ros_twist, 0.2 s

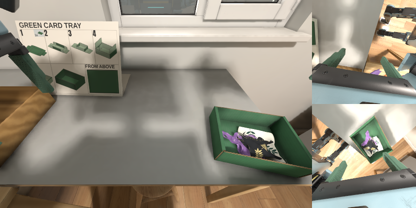R 386 -277 1032, 1 5 -100, 82 -58 -2, 108. L 369 217 1011, -2 -6 -100, -100 -1 2, 106. Base. Head 0 46. Camera 241 0 1152, 70 0 -72, 0 -100 0

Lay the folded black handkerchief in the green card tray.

right_twist: {linear: {x: -0.015, y: -0.003, z: 0.014}, angular: {x: 0.00, y: 0.00, z: 0.00}}
right_gripper: {position: 0.108}
left_twist: {linear: {x: -0.010, y: 0.001, z: 0.011}, angular: {x: 0.00, y: 0.00, z: 0.00}}
left_gripper: {position: 0.106}
cmd_vel: {linear: {x: 0.000, y: 0.000}, angular: {z: 0.00}}
head: {pan: 0.00, tilt: 0.00}
